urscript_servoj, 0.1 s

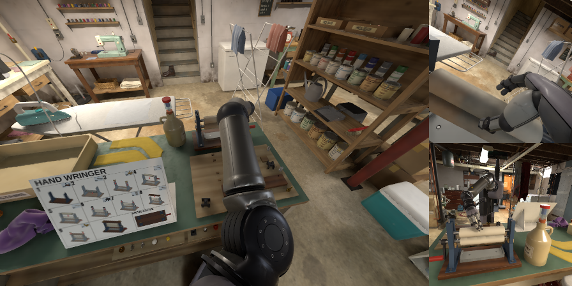R joints 115 45 -54 57 -69 47 107, 450 -683 193, 48 9 -87, 63 -73 27, 56, tips 13 5 105, 20 74 105, 5 74 106, -9 34 55. Torso joints 828. Base. Head -56 46. Camera 96 -70 683, 39 -58 -72, -83 -56 0
servoj([2.0018, 0.7856, -0.9378, 0.9945, -1.2003, 0.8267, 1.8623])
rq_move(78)
set_thumb([0.013, 0.005, 0.105])
set_index([0.020, 0.074, 0.105])
set_middle([0.005, 0.074, 0.106])
set_ring([-0.009, 0.034, 0.055])
set_torso([0.828])
set_base([0.000, 0.000, 0.0000])
set_head([-0.9735, 0.7966])

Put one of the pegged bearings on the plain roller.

servoj([2.1075, 0.7563, -1.0380, 1.0767, -1.2258, 0.8653, 1.8936])
rq_move(103)
set_thumb([0.013, 0.009, 0.105])
set_index([0.020, 0.069, 0.105])
set_middle([0.005, 0.069, 0.106])
set_base([0.000, 0.000, -0.0002])
